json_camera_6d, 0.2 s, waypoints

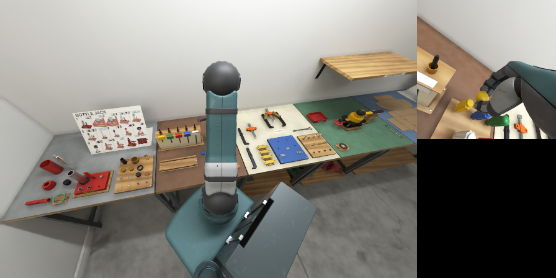R 16 -97 957, 0 62 79, 0 -79 62, 21, tips 15 28 124, 21 64 125, 4 64 125. Base. Head -46 52. Camera 866, 0 -62 -79
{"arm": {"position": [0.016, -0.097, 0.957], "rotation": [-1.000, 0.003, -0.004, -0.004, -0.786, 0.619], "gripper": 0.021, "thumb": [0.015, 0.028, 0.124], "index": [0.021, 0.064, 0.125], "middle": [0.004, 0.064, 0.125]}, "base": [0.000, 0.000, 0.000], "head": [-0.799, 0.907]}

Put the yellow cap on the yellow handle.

{"arm": {"position": [0.016, -0.086, 0.973], "rotation": [-1.000, 0.003, -0.006, -0.007, -0.785, 0.620], "gripper": 0.005, "thumb": [0.015, 0.035, 0.122], "index": [0.020, 0.060, 0.124], "middle": [0.004, 0.061, 0.124]}, "base": [0.000, 0.000, 0.001], "head": [-0.798, 0.907]}
